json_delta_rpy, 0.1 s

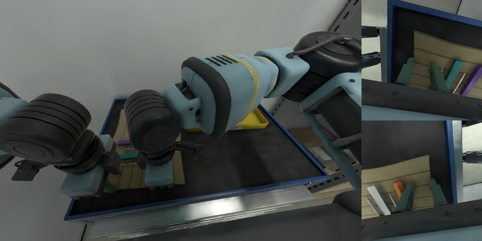R 322 16 18, -1 0 -100, -100 2 1, 33. L 323 148 23, 0 0 -100, 100 -2 0, 33. Base. Camera 193 -11 354, 69 -9 -72, -13 -99 0

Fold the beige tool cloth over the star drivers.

{"left": {"position": {"x": -0.2, "y": 0.6, "z": -0.4}}}
